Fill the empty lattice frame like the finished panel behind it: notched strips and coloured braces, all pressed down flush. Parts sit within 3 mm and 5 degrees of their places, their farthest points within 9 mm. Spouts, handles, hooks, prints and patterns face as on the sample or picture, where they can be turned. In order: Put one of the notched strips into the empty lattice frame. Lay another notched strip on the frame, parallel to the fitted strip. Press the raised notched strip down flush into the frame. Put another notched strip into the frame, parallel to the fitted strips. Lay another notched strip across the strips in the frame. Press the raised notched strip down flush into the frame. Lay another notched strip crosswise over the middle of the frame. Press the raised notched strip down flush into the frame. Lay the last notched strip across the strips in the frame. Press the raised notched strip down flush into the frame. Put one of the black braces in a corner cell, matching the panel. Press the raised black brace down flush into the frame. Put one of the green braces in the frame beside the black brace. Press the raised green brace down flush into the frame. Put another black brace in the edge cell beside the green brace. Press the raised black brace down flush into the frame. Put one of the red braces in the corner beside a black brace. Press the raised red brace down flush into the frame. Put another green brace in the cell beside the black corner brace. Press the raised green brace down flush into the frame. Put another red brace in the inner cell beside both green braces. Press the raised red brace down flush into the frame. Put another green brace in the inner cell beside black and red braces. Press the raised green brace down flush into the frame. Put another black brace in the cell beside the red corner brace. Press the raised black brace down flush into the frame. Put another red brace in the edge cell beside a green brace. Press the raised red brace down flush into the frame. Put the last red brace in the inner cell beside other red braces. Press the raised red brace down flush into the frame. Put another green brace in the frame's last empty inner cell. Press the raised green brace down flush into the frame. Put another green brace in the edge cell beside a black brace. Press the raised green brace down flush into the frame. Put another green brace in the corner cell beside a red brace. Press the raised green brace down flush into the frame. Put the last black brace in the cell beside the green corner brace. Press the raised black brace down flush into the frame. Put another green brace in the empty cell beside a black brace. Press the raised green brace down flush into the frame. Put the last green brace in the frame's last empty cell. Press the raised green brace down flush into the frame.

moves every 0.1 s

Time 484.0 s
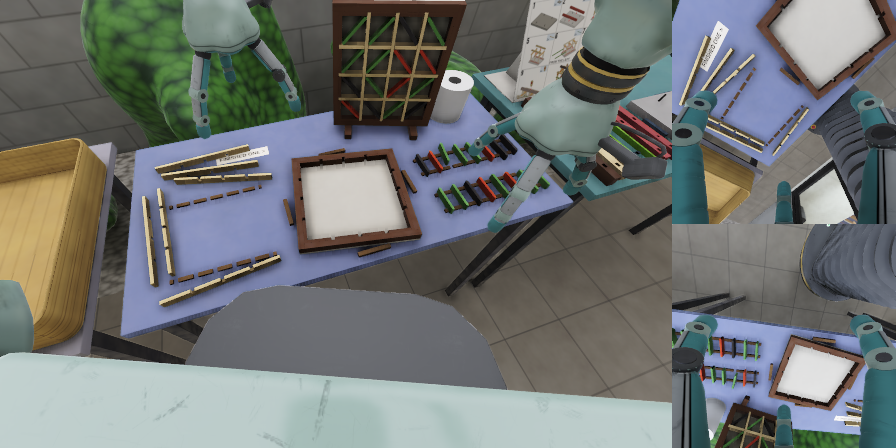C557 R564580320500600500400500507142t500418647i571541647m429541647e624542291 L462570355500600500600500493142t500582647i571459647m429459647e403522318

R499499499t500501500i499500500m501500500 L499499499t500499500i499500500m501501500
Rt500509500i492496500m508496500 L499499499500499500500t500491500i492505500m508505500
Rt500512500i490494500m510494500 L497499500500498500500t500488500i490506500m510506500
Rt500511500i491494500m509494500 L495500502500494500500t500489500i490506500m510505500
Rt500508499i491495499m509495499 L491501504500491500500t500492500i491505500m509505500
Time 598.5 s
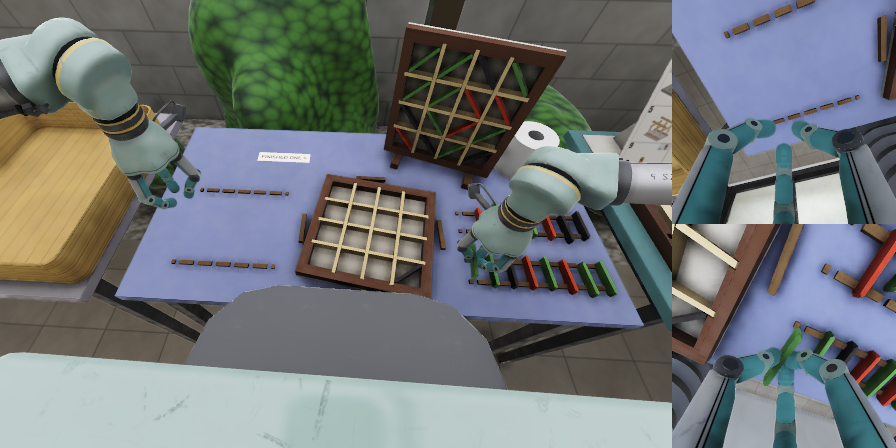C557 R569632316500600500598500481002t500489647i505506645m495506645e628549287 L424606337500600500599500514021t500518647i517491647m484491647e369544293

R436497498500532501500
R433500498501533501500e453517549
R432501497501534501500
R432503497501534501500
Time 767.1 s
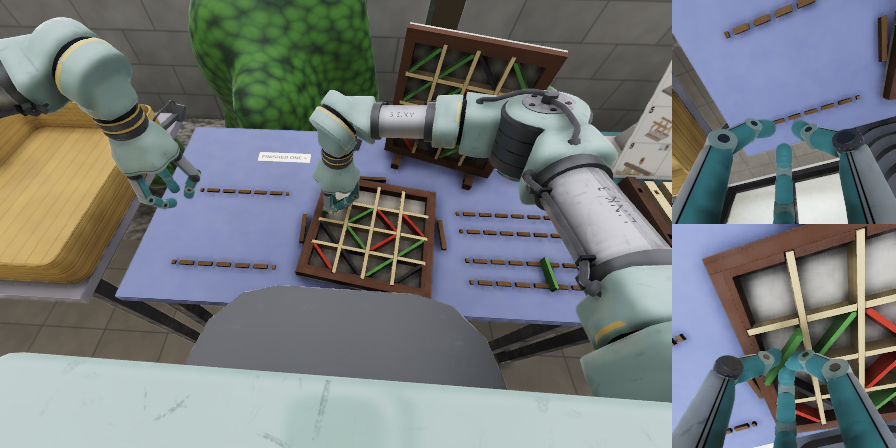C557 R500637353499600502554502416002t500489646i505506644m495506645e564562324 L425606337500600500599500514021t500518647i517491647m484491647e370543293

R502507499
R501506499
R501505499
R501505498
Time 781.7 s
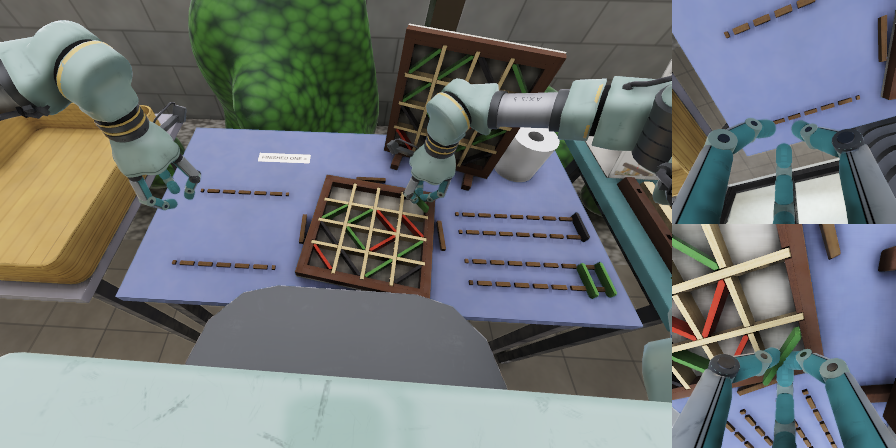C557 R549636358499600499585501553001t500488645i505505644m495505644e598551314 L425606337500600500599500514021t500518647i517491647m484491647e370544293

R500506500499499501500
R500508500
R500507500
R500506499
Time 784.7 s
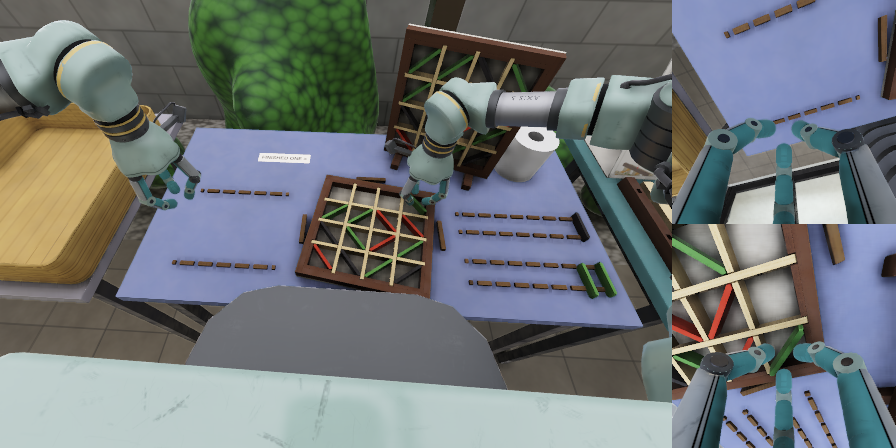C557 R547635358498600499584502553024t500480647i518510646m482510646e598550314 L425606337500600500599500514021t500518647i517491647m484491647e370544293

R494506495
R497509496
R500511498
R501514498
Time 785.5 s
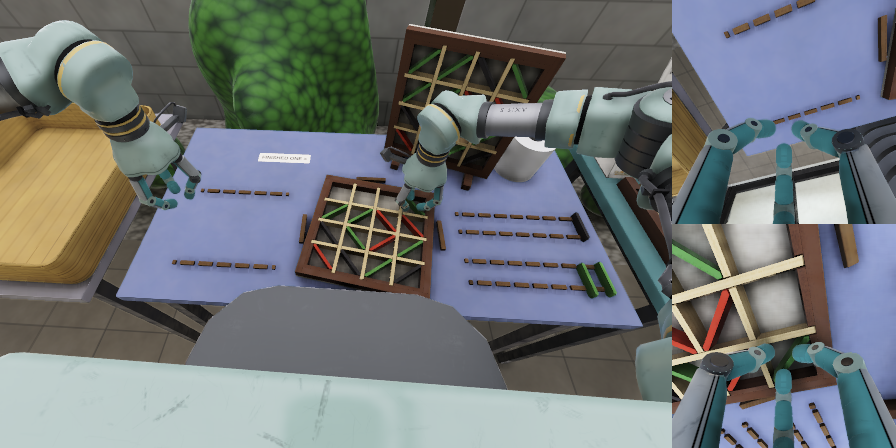C557 R546641358498600499584502553023t500480647i516509645m483509645e596554315 L425606337500600500599500514021t500518647i517491647m484491647e370544293

Ri502501502m499502502
hold
Ri503502503m499502503
hold
Ri504502503
R501510497499500501500
R501506497m498503503
R501501497i505503503
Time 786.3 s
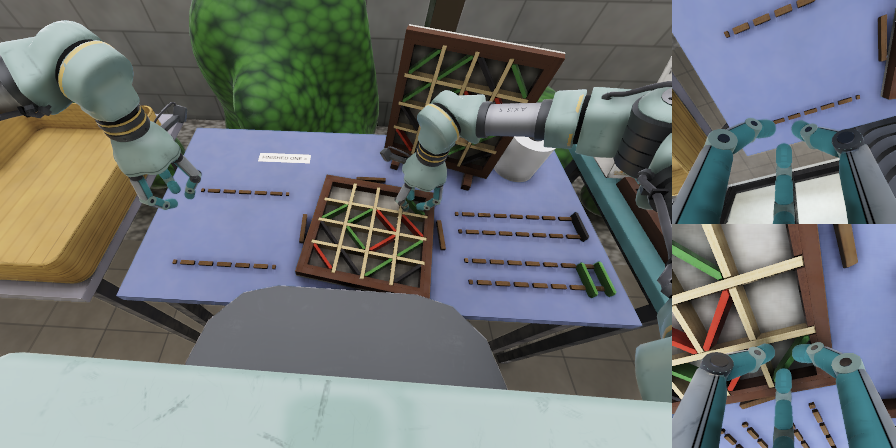C557 R546640358498600499585502553023t500480647i516509646m483509646e596554316 L425606337500600500599500514021t500518647i517491647m484491647e370544294

R503491496499501501500
R507480496m497503502
R517474493500503501500t500502500i500499500m500499500
R529476489500506500500i497498499
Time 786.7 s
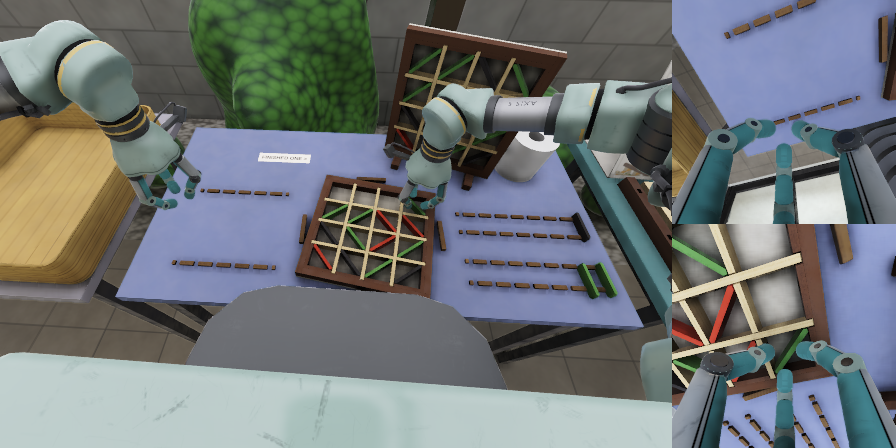C557 R548636356498600498585503552027t500480647i520512649m481512648e599551313 L425607337500600499599500514021t500518647i517491647m484491647e370544292

R544485484500509500500i496497498m503497498
R555492483500511499500
R562497482500512500500
R565498483500513500500
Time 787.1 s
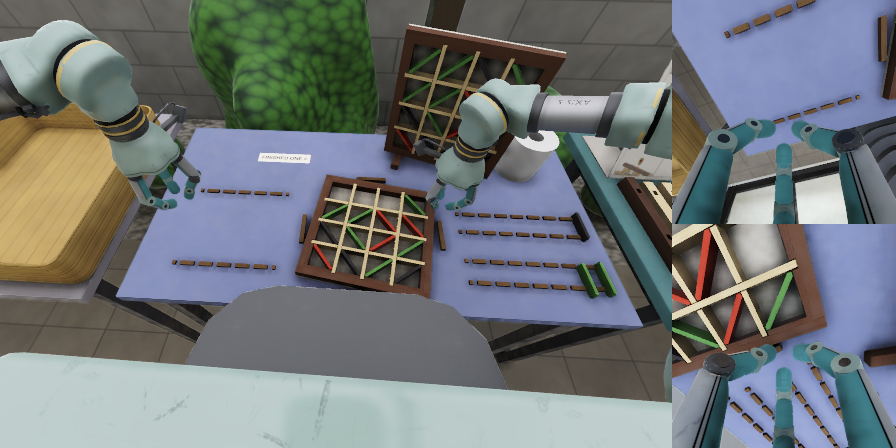C557 R563633352498600499590502543021t500482647i517509647m484509647e611548306 L424606337500600500599500514021t500518647i517491647m484491647e370544293

R566499484500513500500
R567499485500513499500
R567499486500513499500
R567499487500513499500
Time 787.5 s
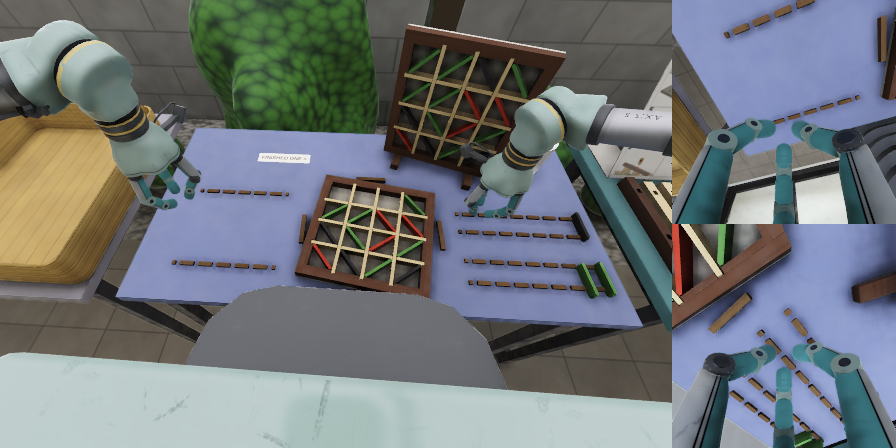C557 R585633347498600499596502529021t500482647i516509647m484509646e623547293 L424606337500600500599500514021t500518647i517491647m484491647e369544293

R568499488500513499500
R569499490500513499500
R570499492500513499500
R570499493500513499500
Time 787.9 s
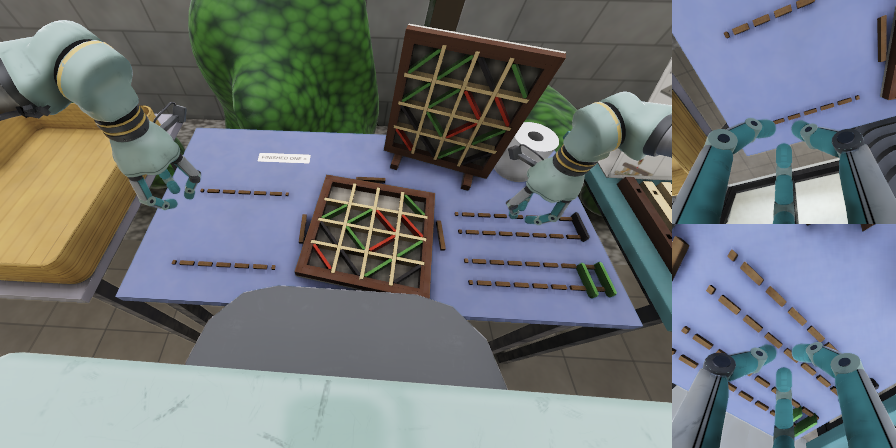C557 R607633344499600500599501514021t500482647i516509647m484509646e631548282 L424606337500600500599500514021t500518647i517491647m484491647e369544293

R570502494500513499500
R570505495500513499500
R570509497500512499500
R568512498500512499500
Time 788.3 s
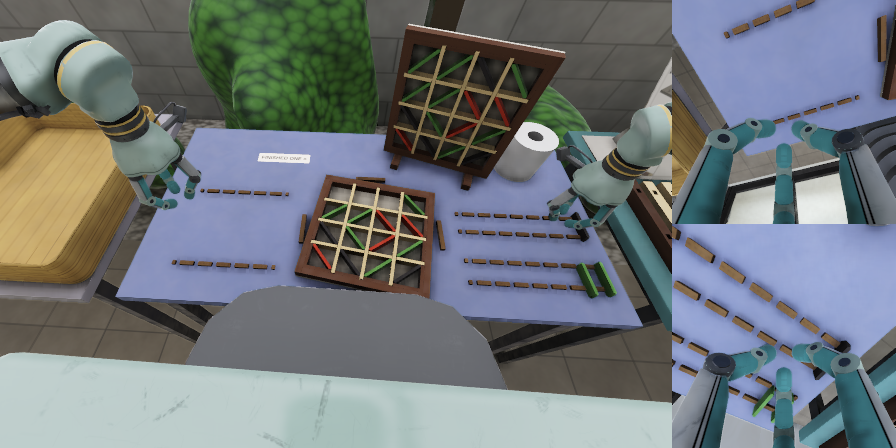C557 R630634343499600499600501500021t500482647i516509647m484509646e634550277 L424606337500600500599500514021t500518647i517491647m484491647e369544293

R559513499501510499500
R544510499501508499500
R528506499501505499500
hold
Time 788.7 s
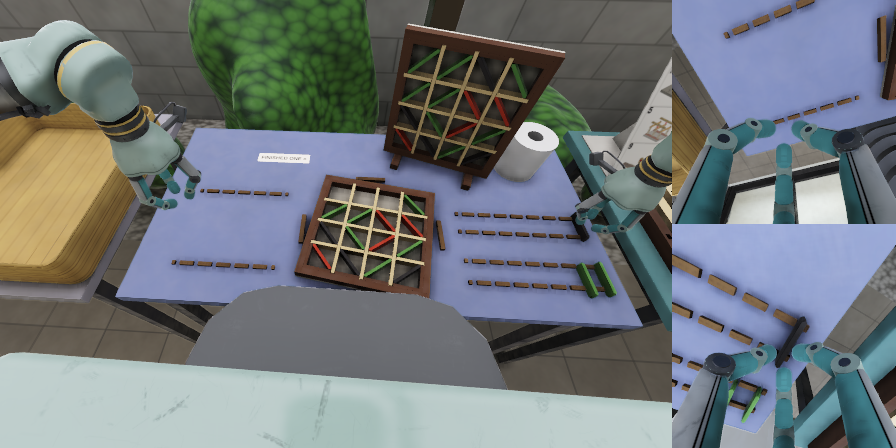C557 R647638343499600500599501490021t500482647i516509647m484509646e633553278 L424606337500600500599500514021t500518647i517491647m484491647e369544293

R505500499500501499500
hold
hold
hold
hold
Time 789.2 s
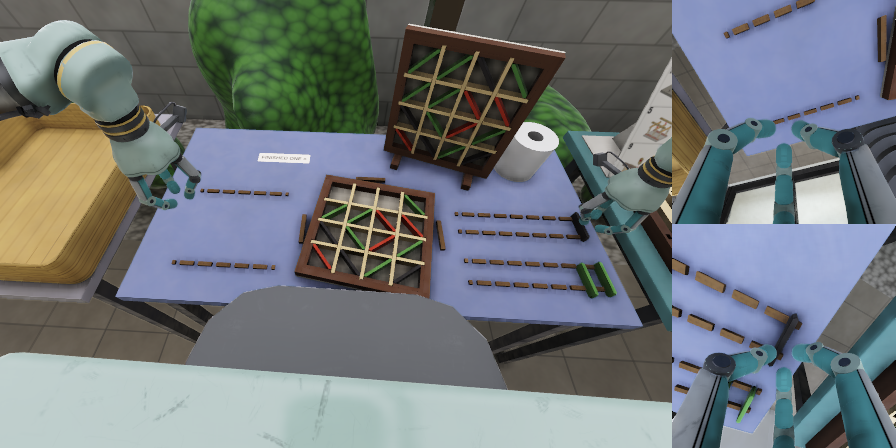C557 R648639343500600500599500489021t500482647i516509647m484509646e633554278 L424606337500600500599500514021t500518647i517491647m484491647e369544293

hold
R498498499
R497498499
hold
R498498499
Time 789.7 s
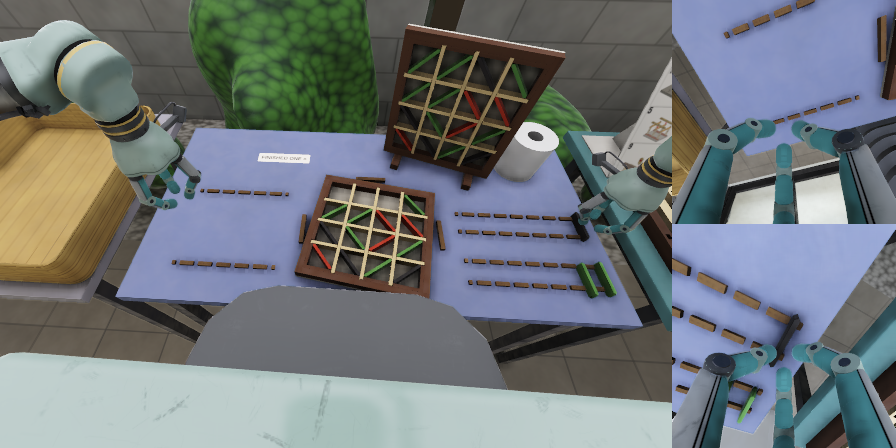C557 R648639343500600500599500489021t500482647i516509647m484509646e633554278 L424606337500600500599500514021t500518647i517491647m484491647e369544293

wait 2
R499502502500497500500
R499506505500495500500
R499512505500495500500
R499514503
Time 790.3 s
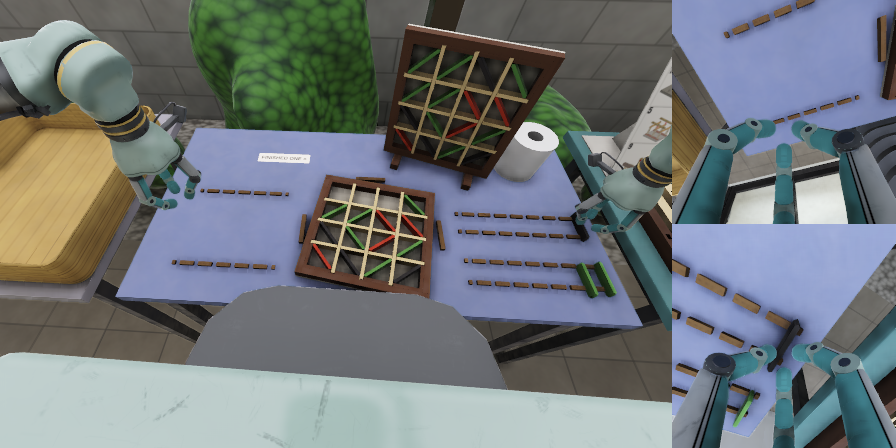C557 R648641344500600500600500493021t500482647i516509647m484509646e632555280 L424606337500600500599500514021t500518647i517491647m484491647e369544293

R500513500
R499509499
hold
hold
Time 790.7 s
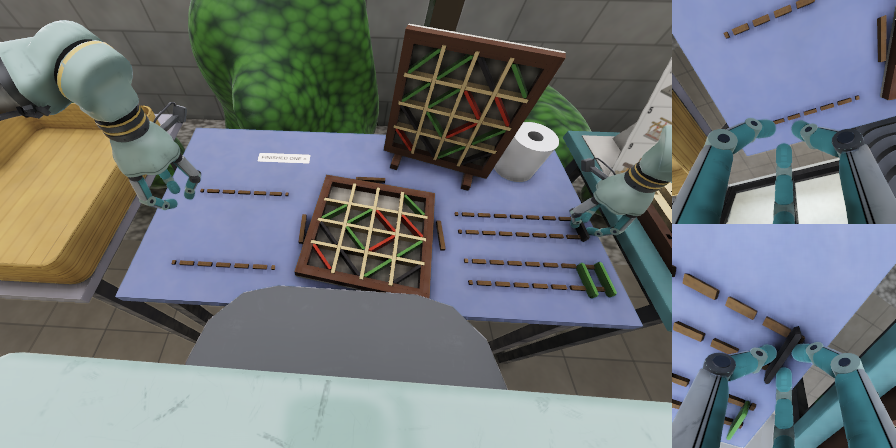C557 R648645344500600500600500494021t500482647i516509647m484509646e631557281 L424606337500600500599500514021t500518647i517491647m484491647e369544293

R499499499
Rt500505500i496498500m503498500
Ri495498500m504498500
Rt500505500i495498500m504498500
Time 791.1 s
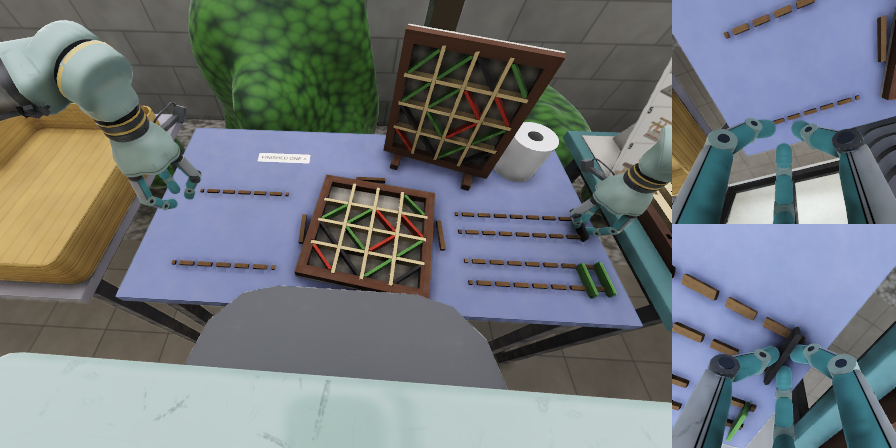C557 R648645345500600500600500494014t500486647i513508647m487508647e631558282 L424606337500600500599500514021t500518647i517491647m484491647e369544293

Rt500506500i495497500m504498500
Rt500501500i495497500m504497500
Rt500500499i500499499m505497499
Rm505496499
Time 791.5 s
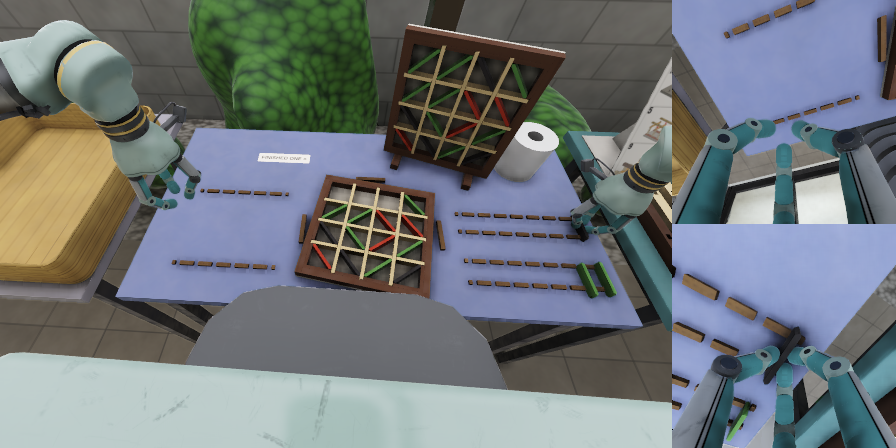C557 R648645345500600500600500494010t500486647i510507647m490506647e631558282 L424606337500600500599500514021t500518647i517491647m484491647e369544293

Rm505496499
Rt500512495i486492493m511493493
Rt500522488i474485483m522486482
Rt500529482i468481474m529481472
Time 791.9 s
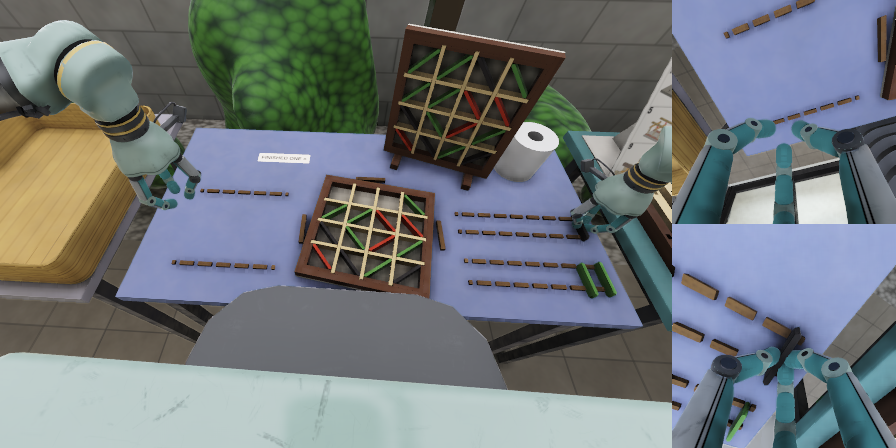C557 R648645344500600500600500494002t500488647i506505645m495505645e631558282 L424606337500600500599500514021t500518647i517491647m484491647e369544293

Rm527482474
hold
hold
R500492499
R499485499
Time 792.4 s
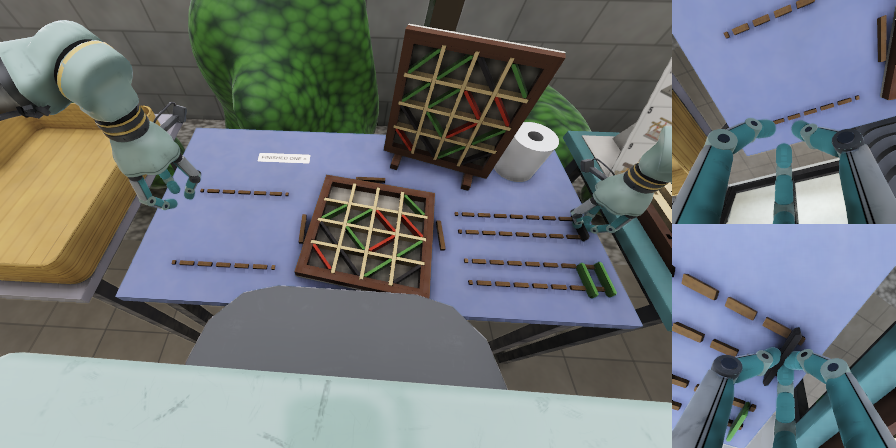C557 R648645344500600500600500494001t500488646i505505644m495505645e631557281 L424606337500600500599500514021t500518647i517491647m484491647e369544293

R498474499
R495467499500499500500
R483468499500497500500
R470475499500496500500
